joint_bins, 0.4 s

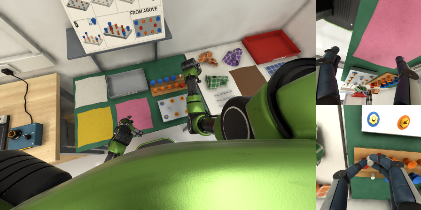R joints 13 8 87 -36 -79 -111, 522 -384 894, 1 1 -100, -19 98 1, 6, tips 0 -10 145, 12 11 146, -12 14 147. L joints -36 -35 119 -30 -50 -104, 300 82 883, 12 -32 -94, 94 35 0, 126, tips 0 75 145, 12 -74 147, -12 -74 147. Torso joints 750. Base. Head -15 69. Camera 86 -15 1730, 35 -9 -93, -26 -97 0

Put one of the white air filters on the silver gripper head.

129 106 154 132 125 125 0 128 128 128 128 128 128 128 128 128 128 128 128 128 128 128 255 128 128 128 128 128 128 128 128 128 128 128 128 128 128 128
